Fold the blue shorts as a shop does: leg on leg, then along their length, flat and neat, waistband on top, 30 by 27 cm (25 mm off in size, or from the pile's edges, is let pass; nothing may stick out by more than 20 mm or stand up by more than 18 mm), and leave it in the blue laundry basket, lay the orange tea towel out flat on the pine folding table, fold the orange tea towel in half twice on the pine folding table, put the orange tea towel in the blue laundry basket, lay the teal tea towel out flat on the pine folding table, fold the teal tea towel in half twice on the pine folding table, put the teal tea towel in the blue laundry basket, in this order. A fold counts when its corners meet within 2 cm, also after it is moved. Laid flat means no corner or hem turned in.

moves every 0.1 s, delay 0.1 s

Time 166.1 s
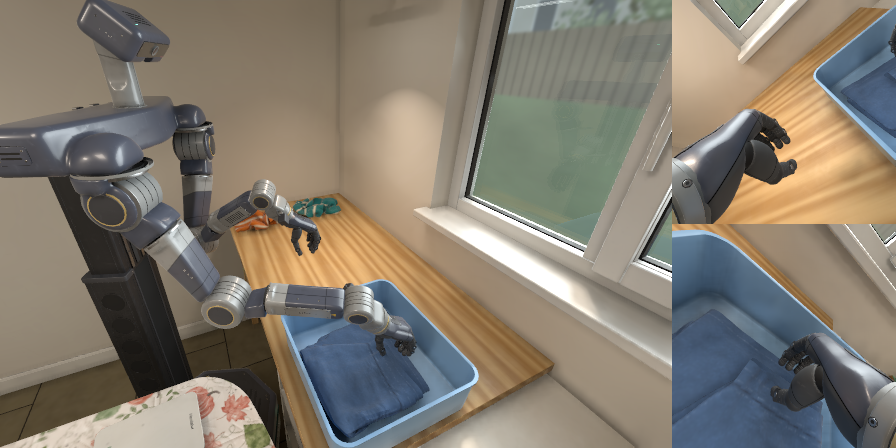C527 R536671394500600500591500542034t515523624i521572625m504571625r487572622l473574609e436622385 L475635459500600500409500459026t515473625i521433625m504433625r487433622l472430609e388628463

R499510500
R499509500
R498509500
R498509500
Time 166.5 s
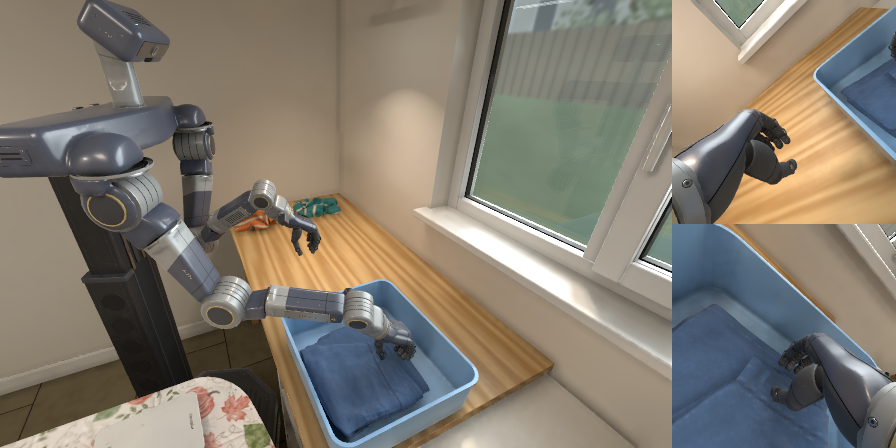C527 R536676394500600500591500542034t515523624i521572625m504571625r487572622l473574609e436622384 L475635459500600500409500459026t515473625i521433625m504433625r487433622l472430609e388628463

hold
R499500500
Rt500499500
hold
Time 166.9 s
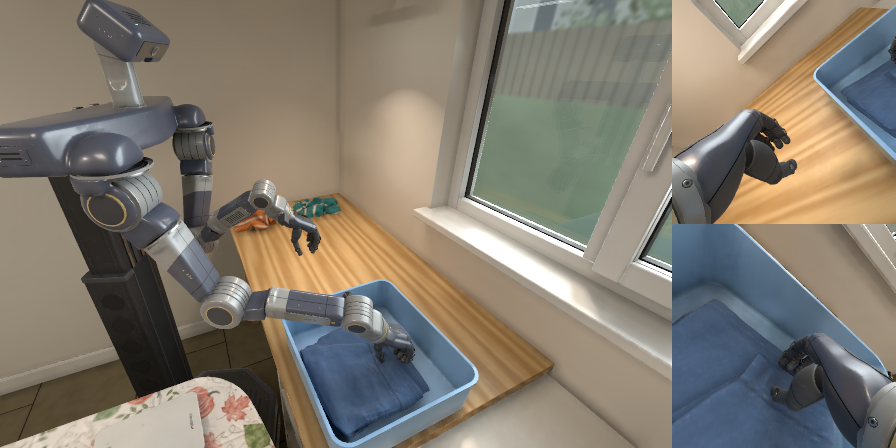C527 R535678393500600500591500542034t515523624i521572625m504571625r487572622l473574609e436622384 L475635459500600500409500459026t515473625i521433625m504433625r487433622l472430609e388628463

Rt500504500i500497500m500496500r500496500l500497500
R498500500i500496500r500495500l500496500
R496500499i500496500m500495500r500495500l500496500
R496499499t500504500i500496500m500495500r500495500l500495500
R496499499i500496500m500495500r500495500l500495500
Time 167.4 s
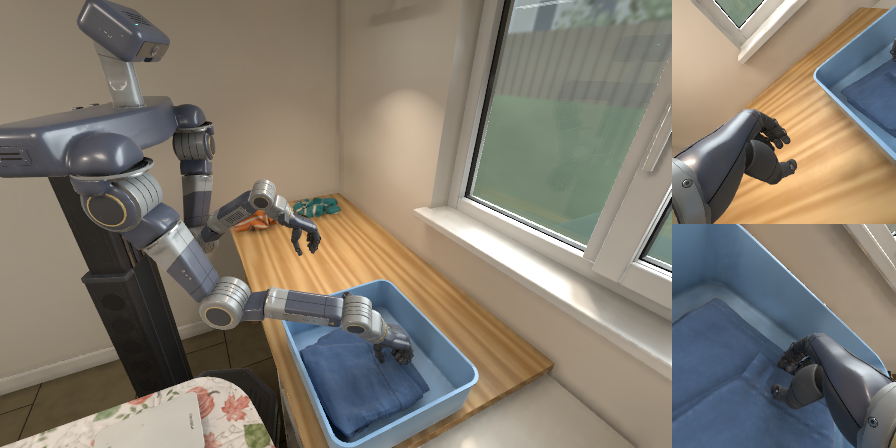C527 R535678393500600500591500542025t515527624i521567625m504566625r487566622l473569610e435623384 L475635459500600500409500459026t515473625i521433625m504433625r487433622l472430609e388628463

R496499499t500503500i500496500m500495500r500495500l500495500
R496499499t500503500i500496500m500495500r500495500l500495500
R496500499t500504500i500496500m500495500r500495500l500494500
R496500499i500496500m500494499r500495500l500494500
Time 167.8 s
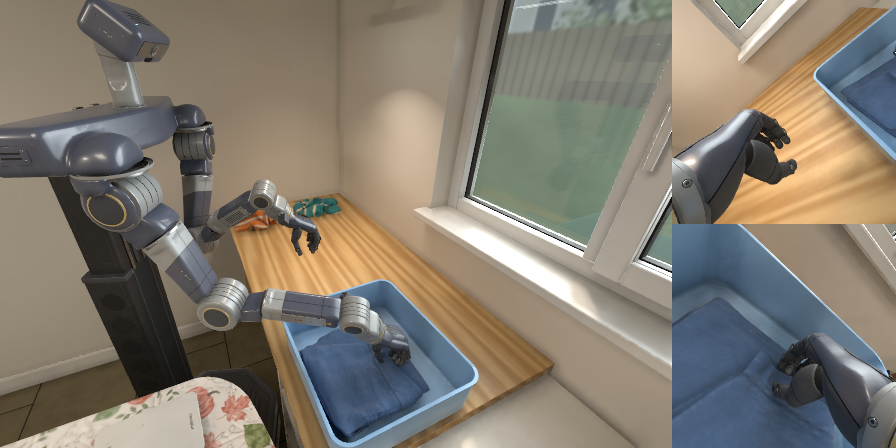C527 R533678393500600500591500542017t515530624i521563625m504562626r487560622l473563610e434623384 L475635459500600500409500459026t515473625i521433625m504433625r487433622l472430609e388628463

R496499499t500504500i500495500m500494499r500495500l500494500
R496499499t500504500i500495500m500494499r500495500l500494500
R496500499t500504500i500495500m500494500r500495500l500494500
R496500499t500505500i500494500m500495500r500494500l500494500
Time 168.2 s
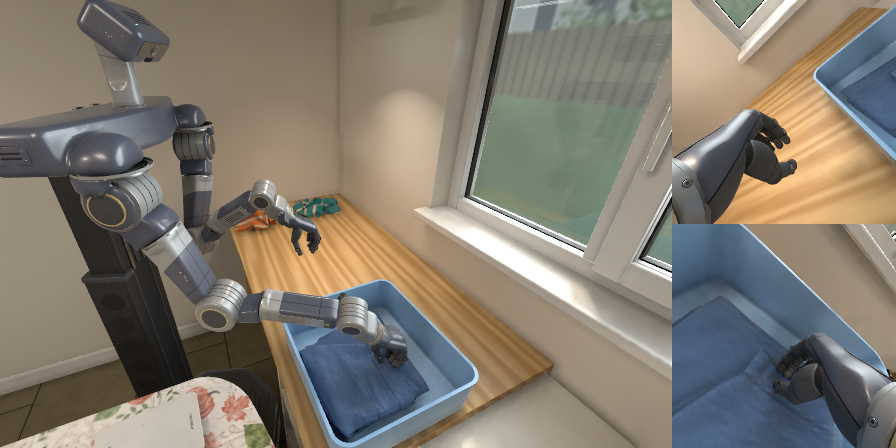C527 R532678392500600500591500542008t515534624i521558626m504556626r487554622l472555610e432624384 L475635459500600500409500459026t515473625i521433625m504433625r487433622l472430609e388628463

Rt500505500i500494500m500494500r500494500l500494500
Rt500506500i500493499m500493499r500494500
Rt500506500i500493499m500493499
Rt500506500i500493499m500494499
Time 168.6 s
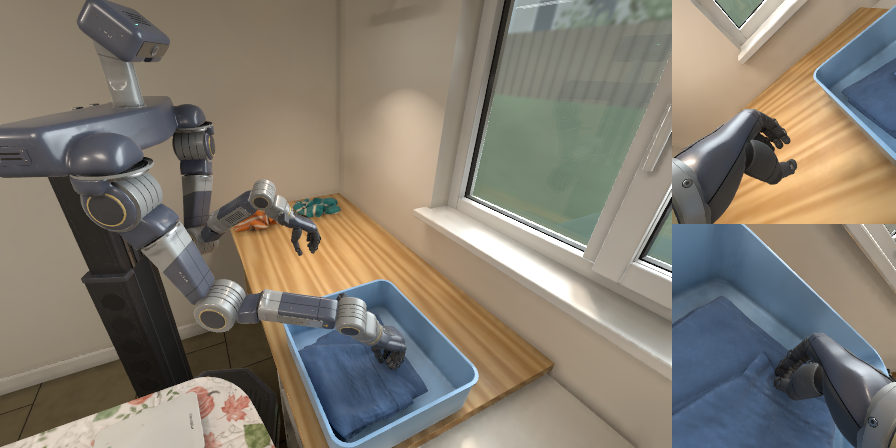C527 R532678392500600500591500542000t515538625i521552626m504551626r487548622l472549610e432624384 L475635459500600500409500459026t515473625i521433625m504433625r487433622l472430609e388628463

Rt500508500
Rt500508499
Rt501510496i499495498m500495497
Rt503522492i498489496m501493496
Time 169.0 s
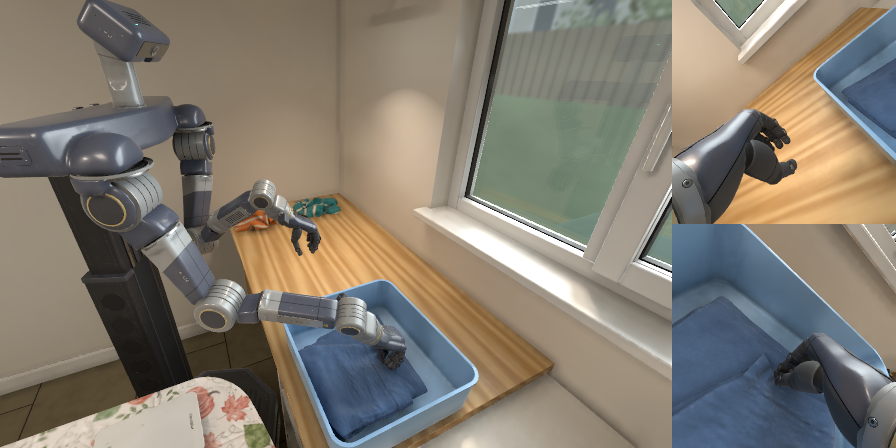C527 R532678392500600500591500542000t513542626i521548625m504549627r487547622l472549610e432624384 L475635459500600500409500459026t515473625i521433625m504433625r487433622l472430609e388628463

Rt505532486i498484493m501490495
Rt506533485i498483492m501490495
hold
R499499500m503490494
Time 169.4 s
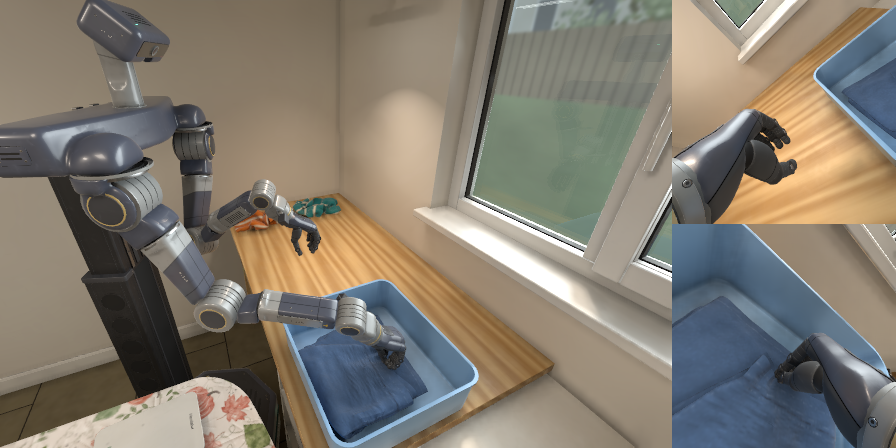C527 R532678392500600500591500542000t512547624i521547625m502548626r487547622l472549610e432624384 L475635459500600500409500459026t515473625i521433625m504433625r487433622l472430609e388628463

hold
R499494500501500499500
R499488501501500497500
R500485501502500496500
R500485501502500496500
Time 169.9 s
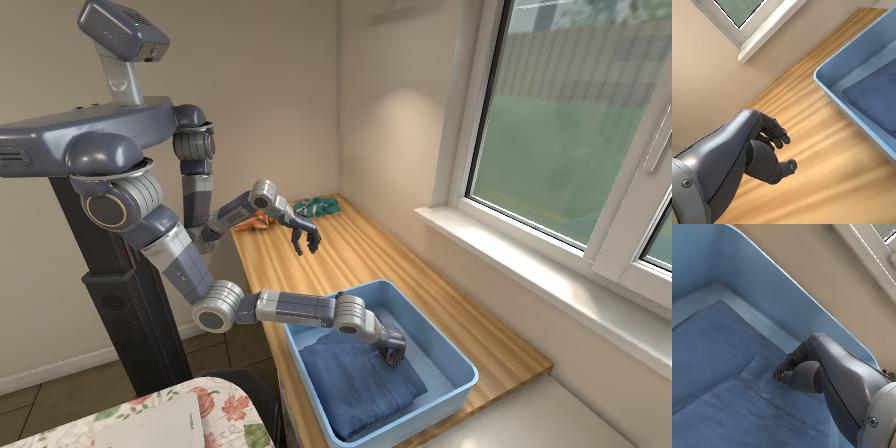C527 R532674392504600502591496542000t512547624i521547625m502548626r487547622l472549610e430625384 L475635459500600500409500459026t515473625i521433625m504433625r487433622l472430609e388628463

R500485501502500496500
R500485501502500496500
R501485501502500496500
R501485501502500496500t503496500i500503501m502502499r500504499l500504500
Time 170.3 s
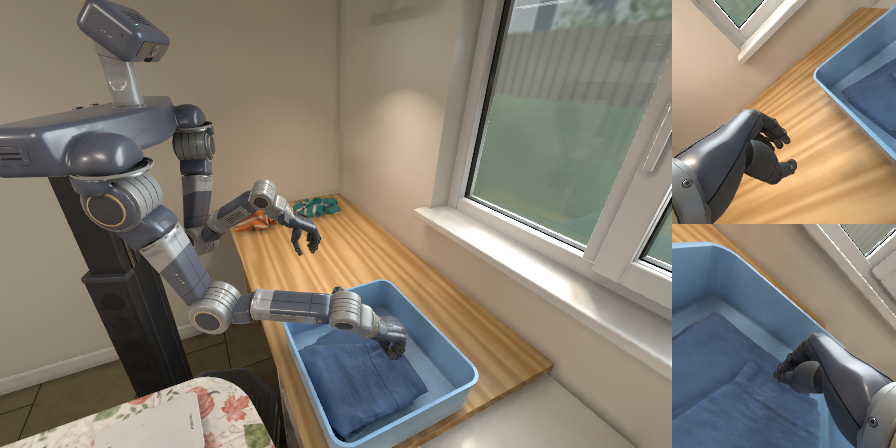C527 R533668392510599504590489541000t512547624i521547625m502548626r487547622l472549610e429626384 L475635459500600500409500459026t515473625i521433625m504433625r487433622l472430609e388628463

R500485501502500495500
R500486501502500495500r500504500
R500490501t503504499i499498499m501499499
Rt502506498i499497499m500498499
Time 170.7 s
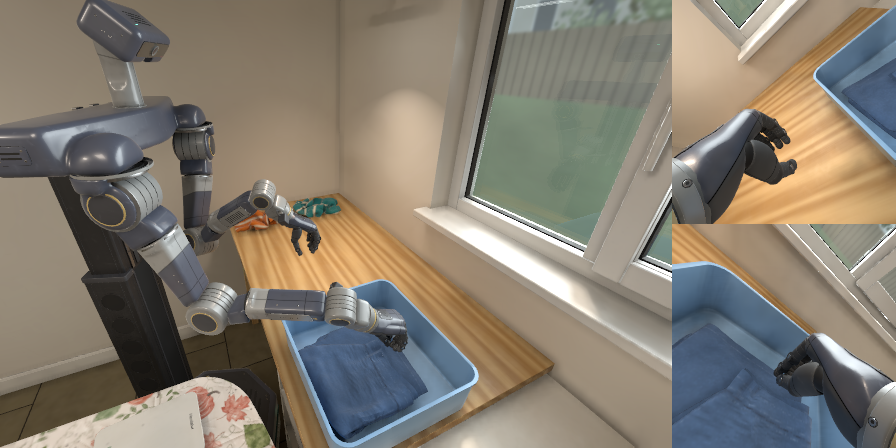C527 R533662393516598507590483541000t513543624i522550626m504551625r487551622l472553610e427626384 L475635459500600500409500459026t515473625i521433625m504433625r487433622l472430609e388628463

Rt502502499i500499499m500499499
hold
Ri500500499m500499500
Rt502502499
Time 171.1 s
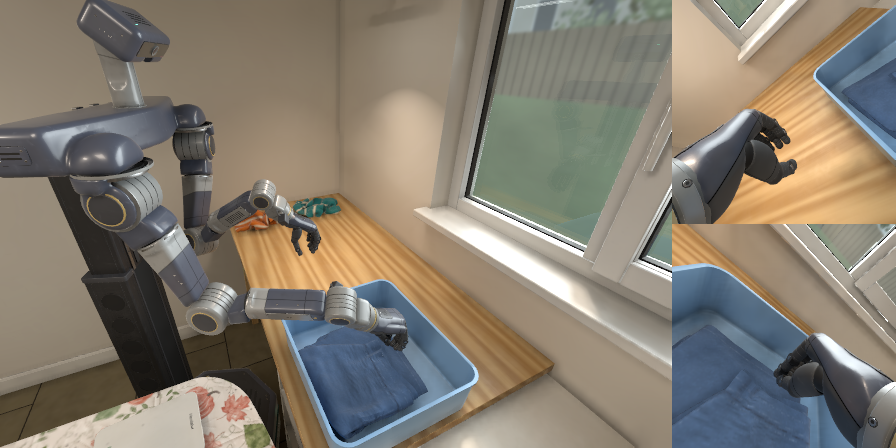C527 R533662393516599507590483541000t512542624i521548625m503550626r487551622l472553610e427626384 L475635459500600500409500459026t515473625i521433625m504433625r487433622l472430609e388628463

hold
Rt502502500i501503501
Rt501502499
hold
Rt501501499
Rt501502499i500501500
Rt501503499m501499499
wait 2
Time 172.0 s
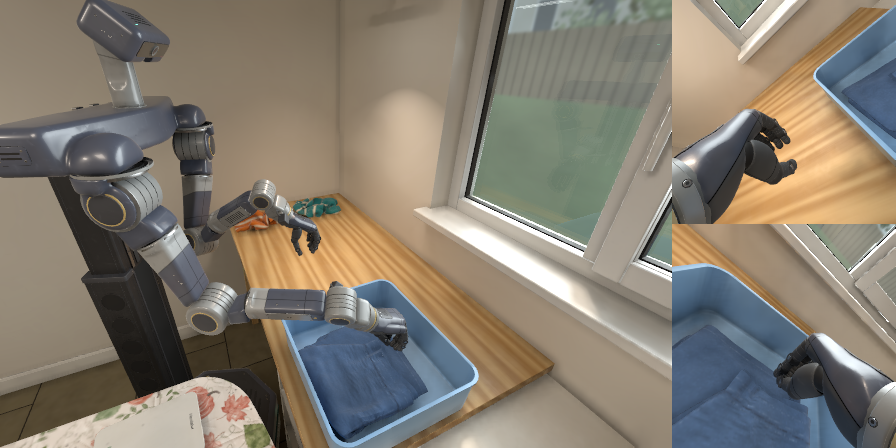C527 R533662393516599507590483541000t513542623i522548625m504550625r487551622l472553610e427626384 L475635459500600500409500459026t515473625i521433625m504433625r487433622l472430609e388628463

hold
R496504500500500501500t501501500i501505502m500501500r500502500l500502500
R492508500499500502500t501491500i502512502m500510501r500508500l500507500
R493510500499500502500t501481501i502522502m500515501r500518500l500518500
R496510500499500502500t501478500i501521500m500515500l500518500
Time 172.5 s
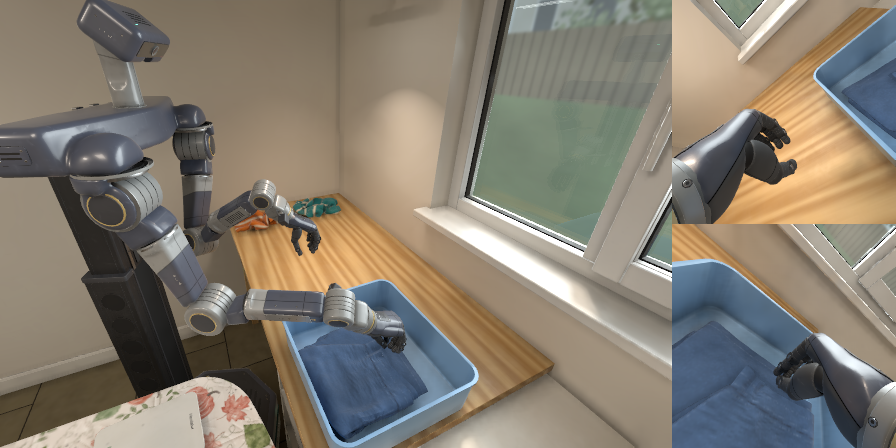C527 R532665393514599506590485541002t513538623i523554627m504556626r487556622l472557610e426627384 L475635459500600500409500459026t515473625i521433625m504433625r487433622l472430609e388628463

R498511500499500502500t500485500i500516499m500511499r501510500
R500511501499500501500t500493500i499508498m500509499r500507500l501506499
R500512501499500501500i498503499
R499511501499500501500t501500500m500503500
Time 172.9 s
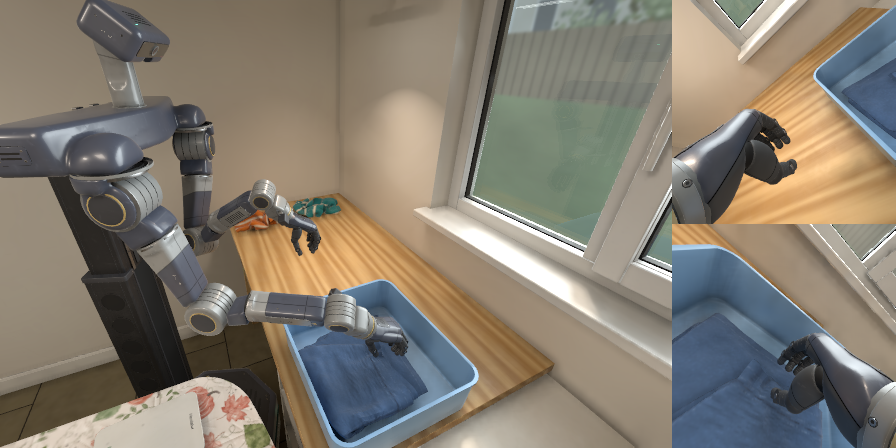C527 R531671392511599505590488541038t514520624i522573626m504572625r487572622l473574609e427627384 L475635459500600500409500459026t515473625i521433625m504433625r487433622l472430609e388628463

R499507500t501501500i499500500l500501500
hold
R499499500500500500500i500499500
hold
hold
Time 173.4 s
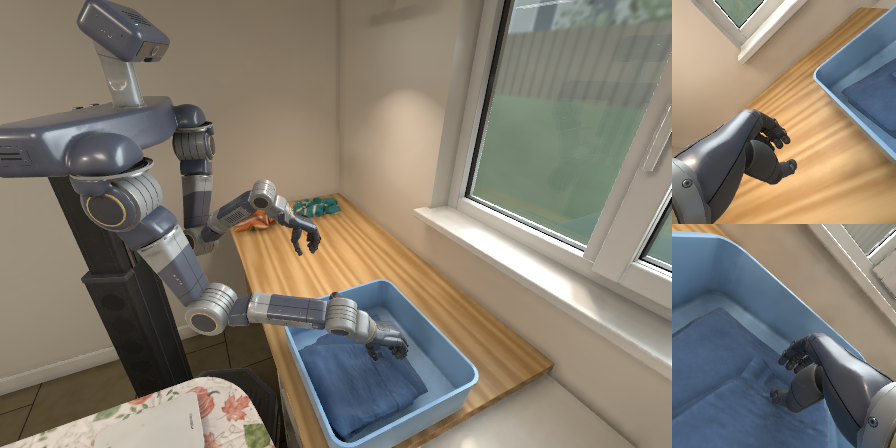C527 R531673392510599504590489541037t514521624i521573626m504572625r487573622l473575609e427627384 L475635459500600500409500459026t515473625i521433625m504433625r487433622l472430609e388628463

R499500501
R499504501
R499508501
R499510500
R499510500
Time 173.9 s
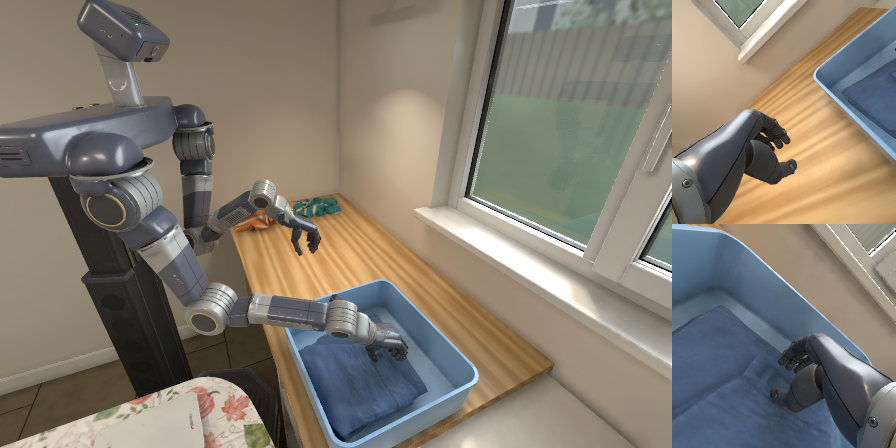C527 R531676393510599504590489542037t515521624i521573626m504572625r487573622l473575609e427627384 L475635459500600500409500459026t515473625i521433625m504433625r487433622l472430609e388628463

R499507500
R499504501t500501501
hold
R499502501
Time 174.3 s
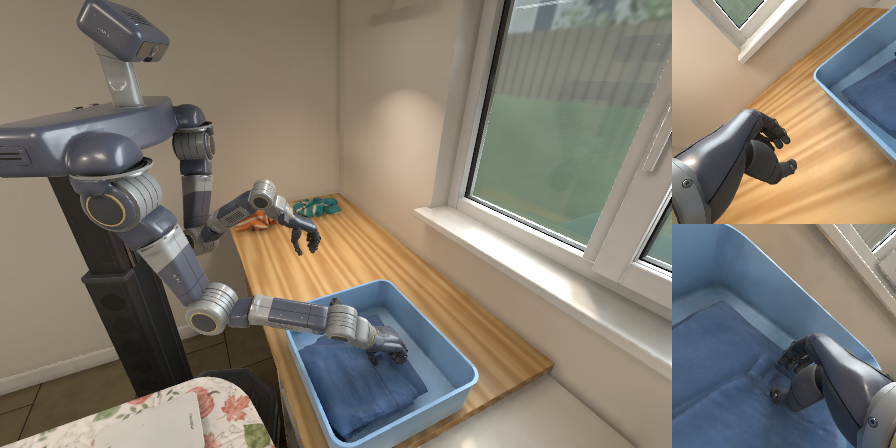C527 R531678393510599504590489541037t515521625i521573626m504572625r487573622l473575609e427626384 L475635459500600500409500459026t515473625i521433625m504433625r487433622l472430609e388628463

hold
hold
R499502500t501501500
hold
hold
Rt500502499
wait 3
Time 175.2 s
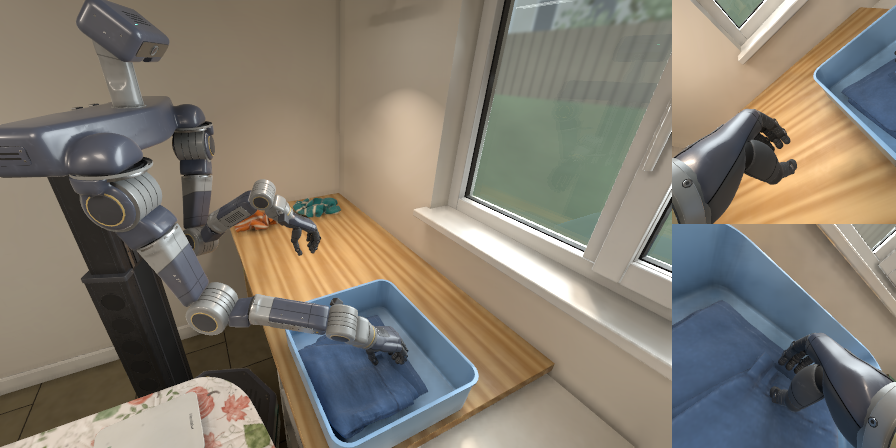C527 R532678392510599504590489541036t515521624i521573626m504572625r487573622l473575609e427626384 L475635459500600500409500459026t515473625i521433625m504433625r487433622l472430609e388628463

hold
R499502501499500502500
R499503501498500504500
R500503502498500505500t499501500
R500502501498500504500
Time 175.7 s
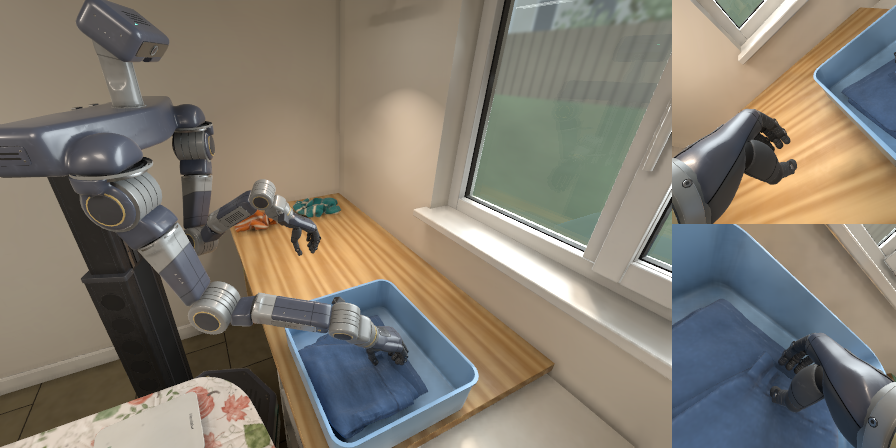C527 R532678392505600502591495541036t515522624i521573626m504572625r487573622l473575609e430625384 L475635459500600500409500459026t515473625i521433625m504433625r487433622l472430609e388628463

R499502501
hold
Rt500500501
hold
hold
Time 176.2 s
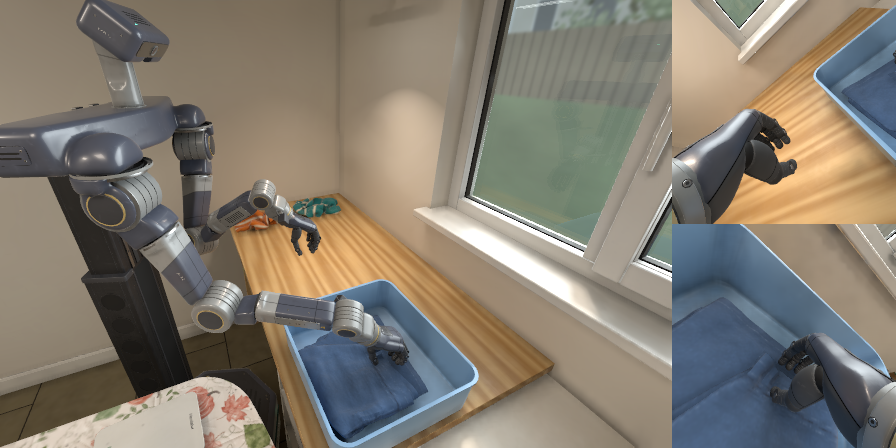C527 R532678393503600501591497541036t515521625i521573626m504572625r487573622l473575609e431625384 L475635459500600500409500459026t515473625i521433625m504433625r487433622l472430609e388628463

hold
R498503500t500505500i500495500m500496500r500495500l500496500
R497503500t500506500i500494500l500495500
R496502499t500506500i500494500m500495501r500494500l500495500
R496502499t500507499i500494499m500495500r500494500l500495500
R496503499t500507500i500494500m500495500r500494500l500495500
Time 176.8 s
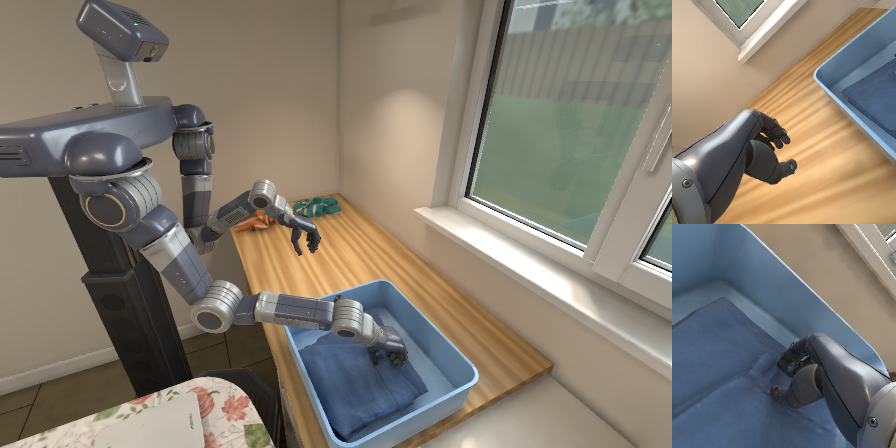C527 R531678392503600501591497541027t515525625i521567626m504568626r487567622l473570609e430625384 L475635459500600500409500459026t515473625i521433625m504433625r487433622l472430609e388628463

R496503499i500495500m500494500r500494500l500495500
R495502499501500499500t500506500i500495500m500495500r500494500l500495500
R495503499t500508499i500493500m500495500r500494500l500495500
R495504499500500499500t500508499m500493499r500494500l500495500
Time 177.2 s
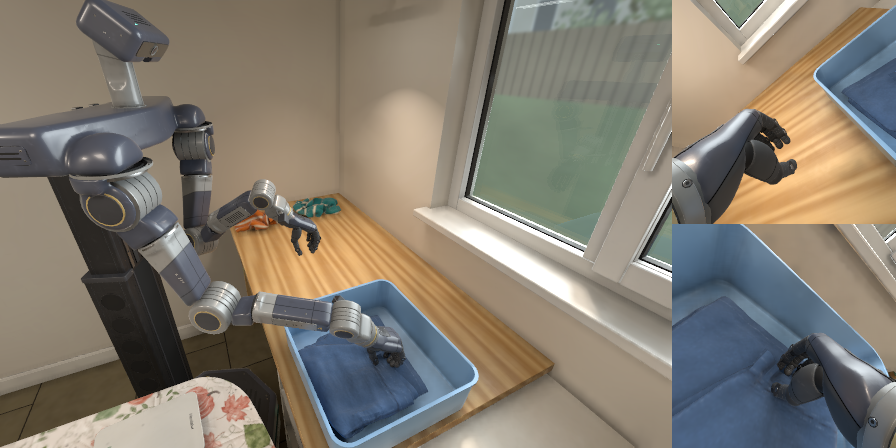C527 R530678392504600502591496541018t515529625i521561626m504563626r487560622l472563609e428626384 L475635459500600500409500459026t515473625i521433625m504433625r487433622l472430609e388628463

R495503499501500499500t500508499i499493499r500494499l500495500
R494503499501499499500t500503499i499492499m500493499r500493499l500495500
R494504499501499499500i500493499m500498499r500494499l500495500
R494504499501500499500i500494499r501494500l500495500
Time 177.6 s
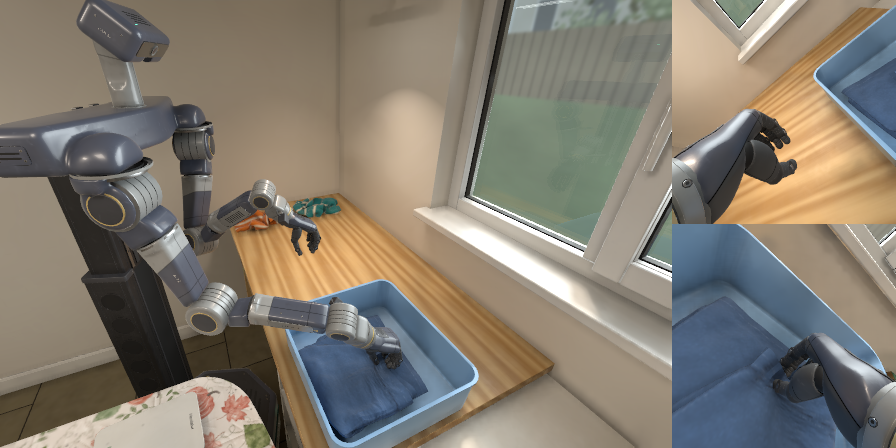C527 R529678391506600503591493542008t515534625i521554626m504559626r487553622l472557609e426627384 L475635459500600500409500459026t515473625i521433625m504433625r487433622l472430609e388628463

R494504499501500499500i500493499r501494500l500495500
R494504499500500499500l500495500
Rt500505499i500496499m500497499r500499499l501498500
Rt501517494i499491496m500494497
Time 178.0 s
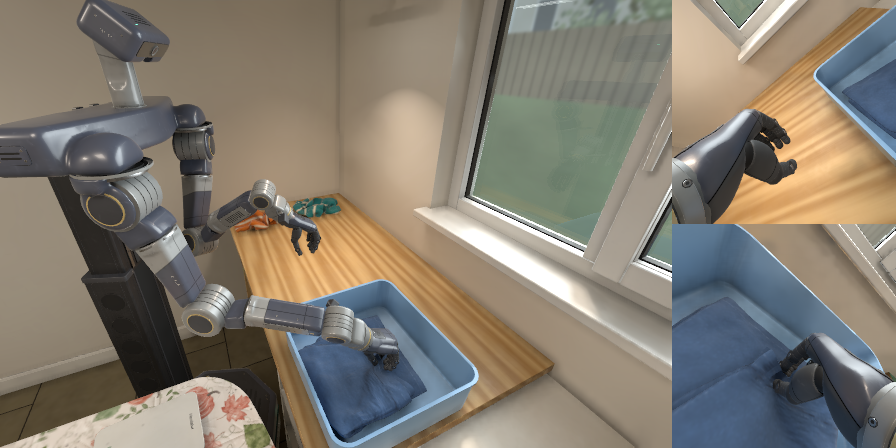C527 R528678391509600503590491542007t515533624i521551626m504559626r487549623l472552609e425627384 L475635459500600500409500459026t515473625i521433625m504433625r487433622l472430609e388628463

R496505500t503527489i498486493m501491496r500500499
Rt503528488i498485493m501491497r500498499l500499500
hold
Rm500495498
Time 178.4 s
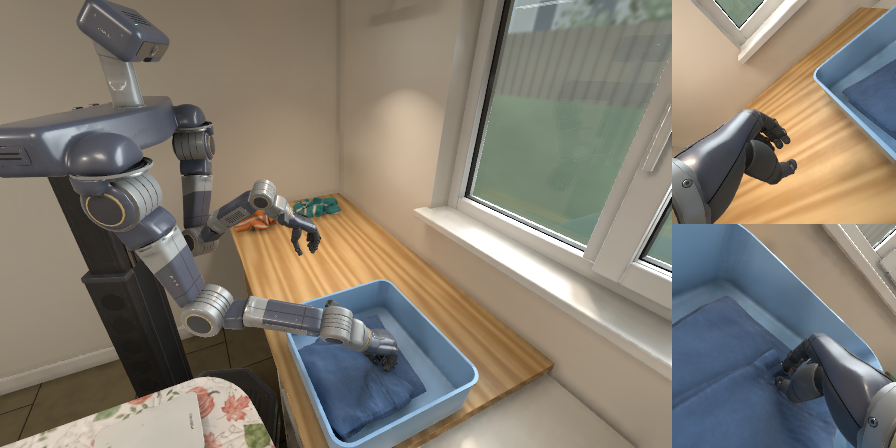C527 R528678390509600503591491541000t515540623i520551626m504554624r487550622l473551609e424628384 L475635459500600500409500459026t515473625i521433625m504433625r487433622l472430609e388628463

Rt504525488i498482492m500494497r501498500l500499500
Rr501498500l500499500
hold
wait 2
R498495501501500499500
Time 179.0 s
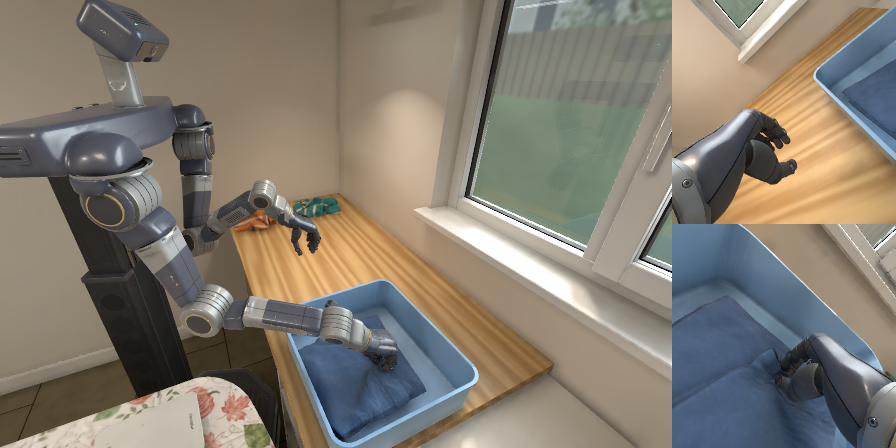C527 R528679390509600503591491541000t515541623i523551626m504553624r488548622l472549609e424628384 L475635459500600500409500459026t515473625i521433625m504433625r487433622l472430609e388628463

R497491502
R498489503501500499500
R499487503501500498500
R500486502502500497500t503525489
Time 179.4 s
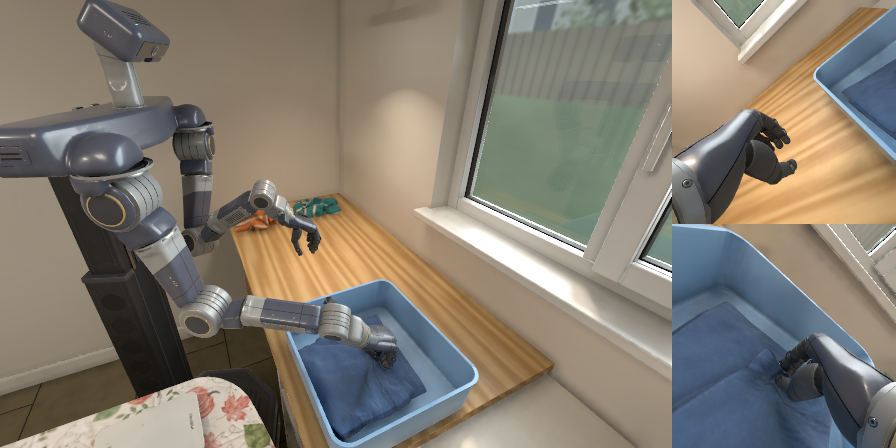C527 R528674391511599505590488541000t515541623i523551626m504553624r488548622l472549609e423628384 L475635459500600500409500459026t515473625i521433625m504433625r487433622l472430609e388628463

R500486502502500497500
R501486502502500497500
R502486502501500496500i495482492m501495498
R503486502501500496500
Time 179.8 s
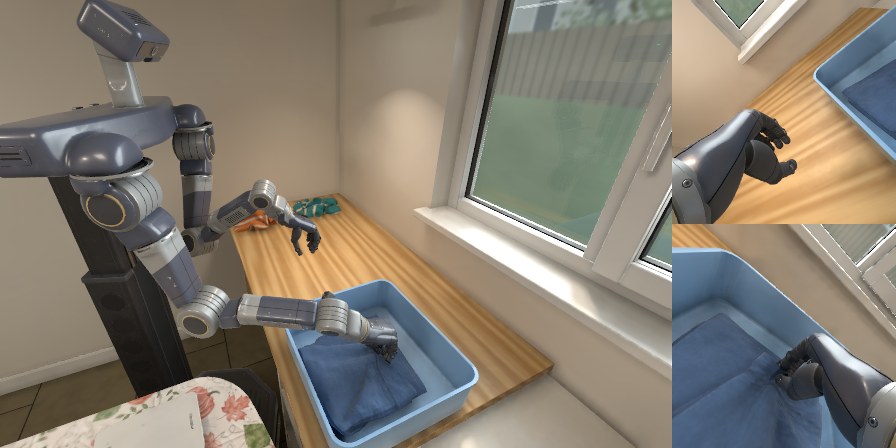C527 R529668392516598507590482541000t515542623i524551626m504553624r488547622l472549609e422628384 L475635459500600500409500459026t515473625i521433625m504433625r487433622l472430609e388628463

R503487502502500497500i495481492m500494498
R501492501t503526488m500493498
R500497500500500499500i495481491
Rt504527487
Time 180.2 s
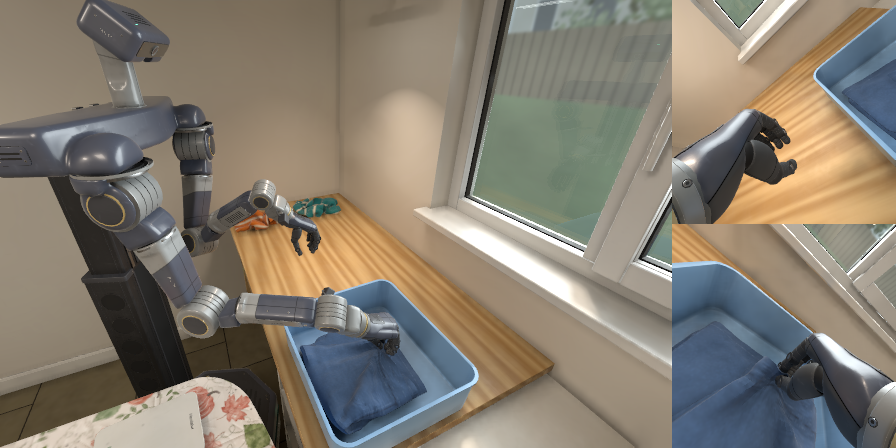C527 R530665392519598509589479541000t514541623i523551626m504551624r488547622l472549609e422628384 L475635459500600500409500459026t515473625i521433625m504433625r487433622l472430609e388628463

R499499501i496480491
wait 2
Ri496480491
R499502500m501493497
R497507499500500501500
R496511498499500502500
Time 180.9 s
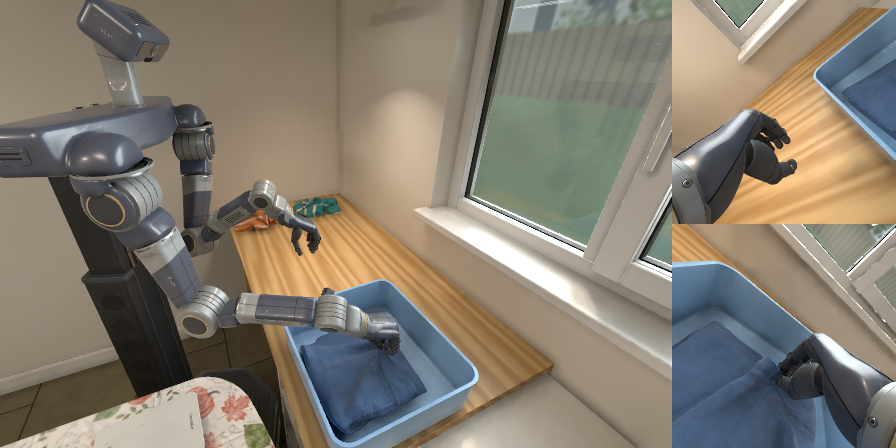C527 R530666392519598508589479541000t514541623i522551626m504551625r488547622l472549609e422629384 L475635459500600500409500459026t515473625i521433625m504433625r487433622l472430609e388628463

R496512499499500502500
R497512499499500502500
R497512499499500502500
R498511500499500502500
